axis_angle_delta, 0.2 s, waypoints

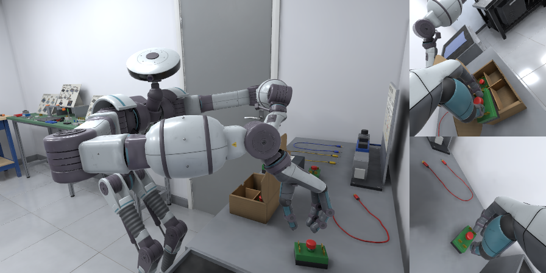R 885 -268 1017, 6 -11 -99, 81 58 -1, 24, tips 22 35 153, 30 80 154, 6 81 155. L 698 34 1066, 13 1 -99, -5 100 0, 14, tips 21 -38 153, 31 -74 154, 6 -71 154. Base. Camera 997 -856 1403, -54 80 -26, 83 55 -5

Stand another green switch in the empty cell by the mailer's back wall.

right position: 2.1 1.0 -1.4; rotation: -0.09 -0.26 -0.96 4.0; thumb: 0.0 0.0 0.0; index: 0.0 0.0 0.0; middle: 0.0 0.0 0.0
left position: 0.9 -2.7 -0.6; rotation: -0.16 -0.11 0.98 3.7; gripper: 0.0; thumb: 0.2 -1.5 -0.4; index: -0.1 1.0 -0.4; middle: 0.0 0.4 -0.2
base: 0.0 0.0 0.0
